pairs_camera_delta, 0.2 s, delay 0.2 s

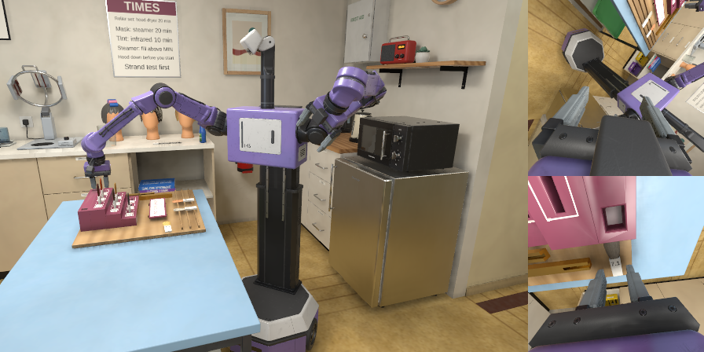R -695 56 1433, -6 90 43, -94 9 -34, 37. L 145 -126 1022, -37 53 77, -57 -78 27, 94. Base. Camera 516, 1 -96 -27

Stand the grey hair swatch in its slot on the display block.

R: position x=+1 y=+25 z=+7 rotation rx=+0.0 ry=+0.5 rz=+0.2 | L: position x=+0 y=+0 z=+0 | base forward=+0 left=+0 turn_left=+0.0
